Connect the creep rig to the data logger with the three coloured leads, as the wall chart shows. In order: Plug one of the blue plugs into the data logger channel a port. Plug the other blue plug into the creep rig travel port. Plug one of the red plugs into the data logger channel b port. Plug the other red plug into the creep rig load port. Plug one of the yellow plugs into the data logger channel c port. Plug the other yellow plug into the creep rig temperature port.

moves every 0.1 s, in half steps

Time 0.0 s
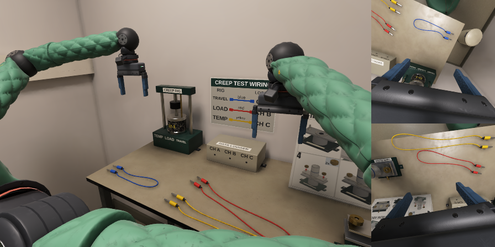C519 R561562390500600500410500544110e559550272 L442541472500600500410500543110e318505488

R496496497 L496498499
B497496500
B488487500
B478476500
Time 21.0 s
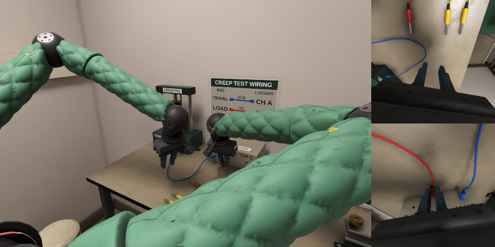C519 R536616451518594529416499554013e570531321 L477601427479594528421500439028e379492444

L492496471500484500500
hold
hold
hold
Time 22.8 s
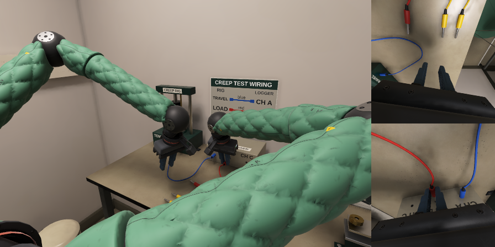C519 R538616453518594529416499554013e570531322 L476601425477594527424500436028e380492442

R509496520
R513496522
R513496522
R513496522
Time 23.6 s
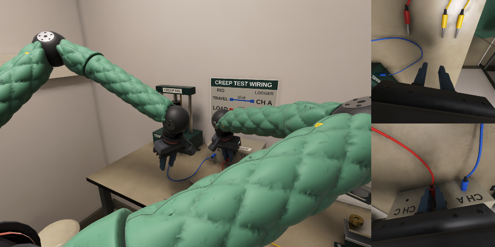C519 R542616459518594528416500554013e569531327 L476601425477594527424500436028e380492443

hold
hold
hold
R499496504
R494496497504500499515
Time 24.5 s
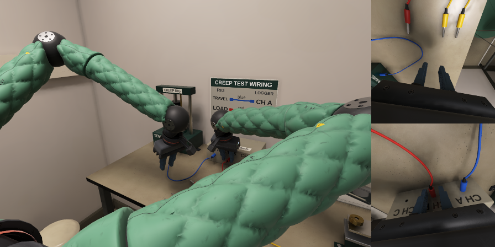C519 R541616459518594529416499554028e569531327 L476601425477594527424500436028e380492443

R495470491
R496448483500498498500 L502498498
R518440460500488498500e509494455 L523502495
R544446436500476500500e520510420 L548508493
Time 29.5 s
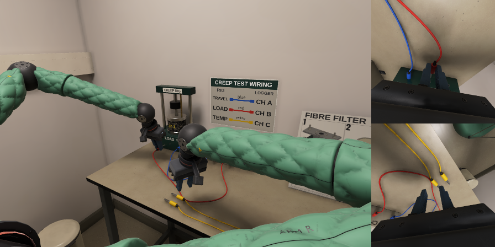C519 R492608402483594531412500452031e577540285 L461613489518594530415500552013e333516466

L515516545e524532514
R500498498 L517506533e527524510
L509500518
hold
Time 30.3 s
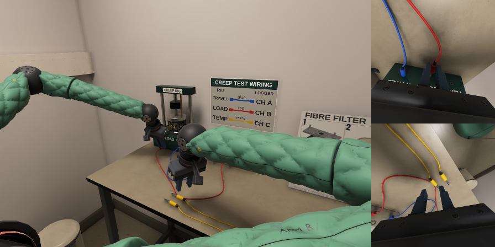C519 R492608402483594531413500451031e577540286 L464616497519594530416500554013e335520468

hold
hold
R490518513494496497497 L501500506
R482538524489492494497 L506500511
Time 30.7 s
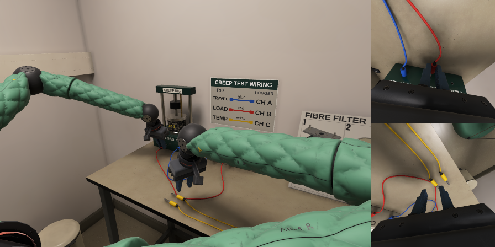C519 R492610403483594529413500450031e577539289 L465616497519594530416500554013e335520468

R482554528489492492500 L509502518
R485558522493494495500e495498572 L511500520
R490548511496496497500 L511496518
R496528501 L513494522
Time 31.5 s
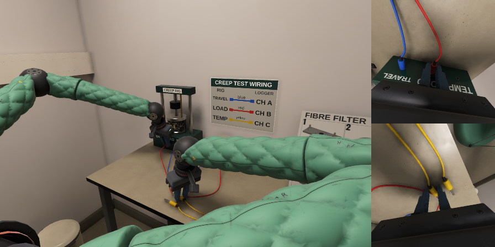C519 R489624408485596522416500446013e576539303 L470616504519594529416500554013e341523469

L509498518
L506498513
hold
hold
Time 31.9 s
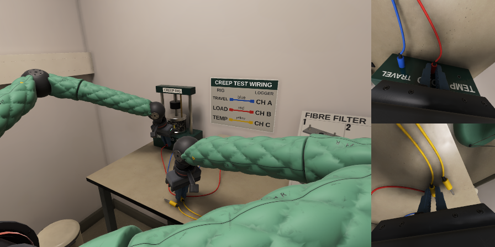C519 R489624408485596522416500446012e576539303 L471616506518594529416499554013e342524469

hold
hold
hold
R500498500
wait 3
L499498504
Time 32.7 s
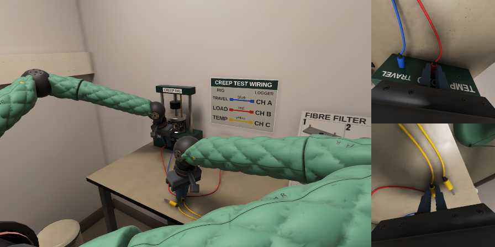C519 R489624408485596522416500446012e576539303 L471616506517594529416499554013e343524469

L496498497503500496515
L497498495
R498498500
hold
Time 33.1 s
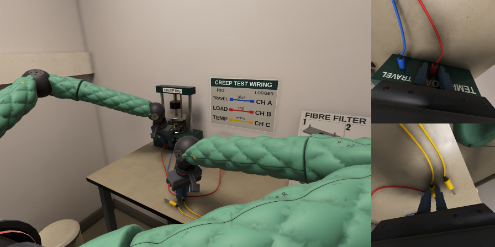C519 R490624408485596522416499446012e576539302 L471617506519594530416500554028e342523469

R498494498 L494490497
R498472498500504498500 L491468491
R502448500500514498500 L491446478500498500500e501480492
R526434512500534500500e494474489 L498444445500484500500e519462483
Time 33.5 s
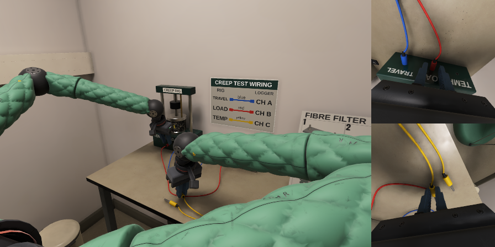C519 R490619408487597523414500450012e576537301 L470611504519594530415500553028e339520468

R557436525500554500500e494478483 L508460410500466500500e544456478
R587460538500560500500e498492486 L517482387500456500500e564458477
R608486547500560500500e501502494 L520496380500452500500e577462475
R617500552500560500500e502506502 L521504378500450500500e585466472
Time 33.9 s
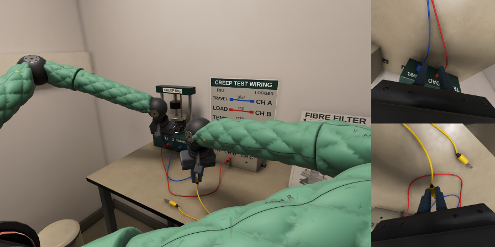C519 R507610415496596526401499488012e575535296 L473606482510593534404500527028e349509462

R616502550500560498500e500504512 L518504379498450500500e588472469
R612500549500560498500e499500518 L517500377498450500500e588474467
R612498549502560498500e498500526 L517500373498450500500e592478465
R606500546502558498500e497498534 L519500373500450500500e595482462
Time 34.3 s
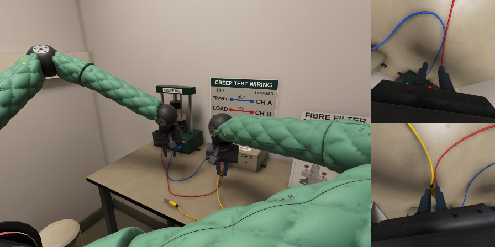C519 R532611426507597525405499531012e575535297 L478607456497594535400500491028e366501454

R598506545500552498500e496498542 L520502371500450500500e597488460
R574514546500532498500e497502548 L519502375498450500500e593492460
R549520548e496506552 L519500377498450500500e589494457
R530516543500502498500 L519500375500450500500e590496453
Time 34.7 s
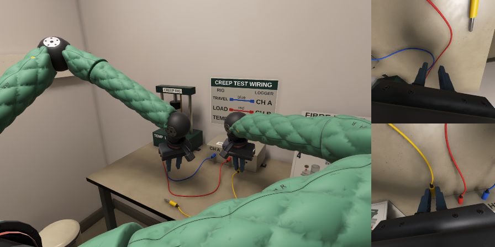C519 R549614436513597522416499554012e575534304 L482608430485594531410500456028e384496444

R519506533 L520500371500450500500e590500451
R508496515 L518502381498454500500e580504453
L517502387498456500500
R496498499 L513500415500466498500
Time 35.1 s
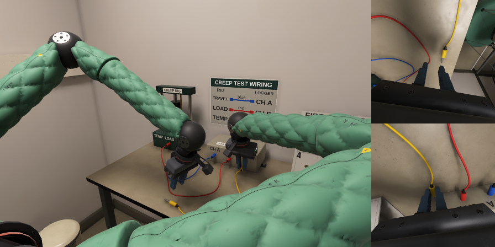C519 R552616440514596522416499554012e574535308 L487609404475594524431500428028e399493433

L508498445500478498500
L502498474498490500500
L499498492498496500500
hold
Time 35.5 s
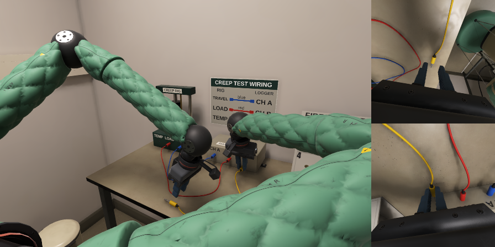C519 R552616441514596523416499554012e574535308 L488609397473594521439500421028e403493430

hold
hold
hold
hold
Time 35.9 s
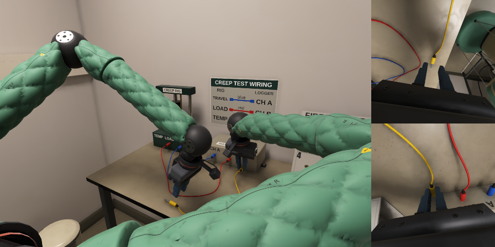C519 R552616440514596523416499554012e574535308 L489609397473594521439500421028e403493430

R496494497
hold
hold
hold
R501496504 L485516508
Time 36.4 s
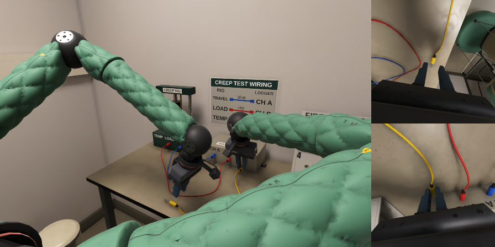C519 R552615440514596523416499554012e574535308 L488609397473594521439500421028e403493430

R504496511 L471538516500502500500e506518513
R506496517 L469554518e513516506
R509496520 L478558515e523514495
R511496518 L487546508e525516494
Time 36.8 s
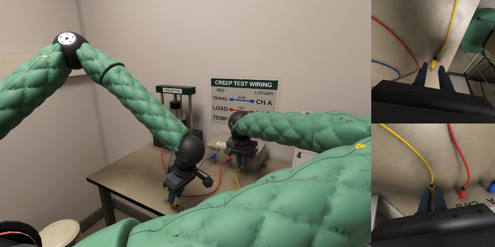C519 R554616443514597522416500554012e574534311 L483620400473594521438500421028e404494430

R511494520 L494528501e521514493
R511496522 L496512499
R513496522502500498500 L498502500500500500472
R511496522
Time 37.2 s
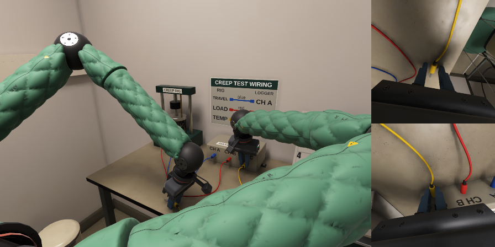C519 R556615447513597522416500554012e573534314 L483624401473594521438500421028e406495429

R513496522 L498498500
R507496517
R504496511
R504496511
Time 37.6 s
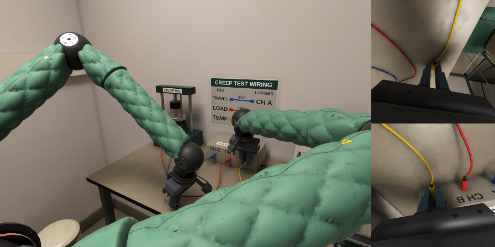C519 R558615449513597521416500554012e573535316 L483624400473594521438500421012e406495429

hold
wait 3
L498500500
hold
hold
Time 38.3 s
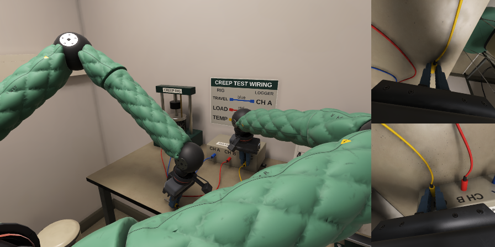C519 R558615449513597521416500554012e572535317 L483624401472594521438500421012e406495429

R499496504
R494496497505500497516
hold
hold
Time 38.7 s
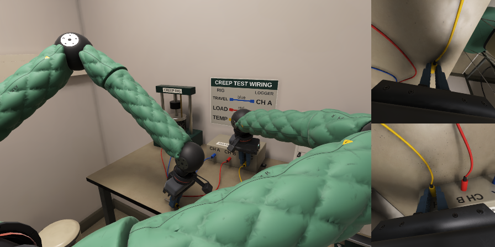C519 R557616449514597522416500554027e573535316 L483624401472594521439499421012e406495429

hold
R495488495 L496494499
R493468491 L496470499500504498500
R488444484500500500540e498484490 L495444505500512498500
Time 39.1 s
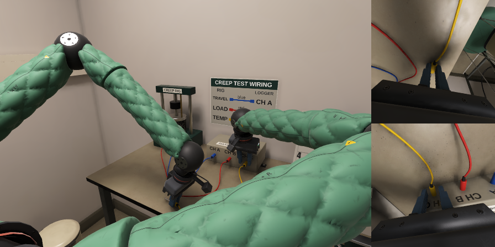C519 R557613448514596523416500554028e573534314 L483622401473594522437500422012e405494429

R473420464500500500540e498476473 L485428532500528500500
R460408445500500500540e501478456 L472432566500546500500
R454410432500500500540e502484448 L459456597500552500500
R454424432500500500521e502490448 L452486614502550500500
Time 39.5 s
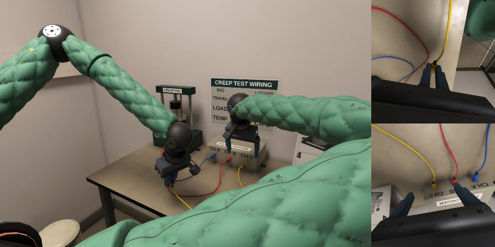C519 R550596438514596523416499554108e573528304 L478610413481594528418500443012e389488435

R466446446e501496464 L452502618502546502500
R477462462e501498478 L451502622502548502500
R487480480 L449500622500548500500
L447498619500548498500e401530554
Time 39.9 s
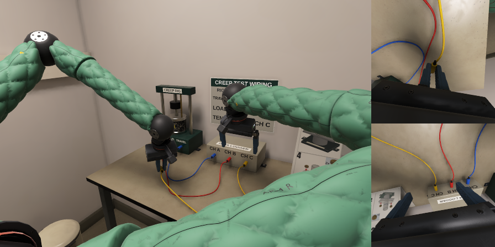C519 R545588430514596523416499554110e573527296 L468611439491594533403500474012e369492447

R494496497 L447500619500546500500e402532548
L450498618502546500500e404538544
L450500616502548500500e405546542
L452498618502548500500e403546538
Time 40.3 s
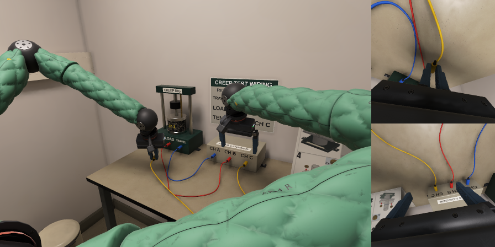C519 R545588430514596523416499554110e573527296 L458611464503594535400500509012e345498456

L450500618500546500500e408550535
L450500614500546500500e407562537
L453500612500548498500e404594544
L459504607502544498500e419592538
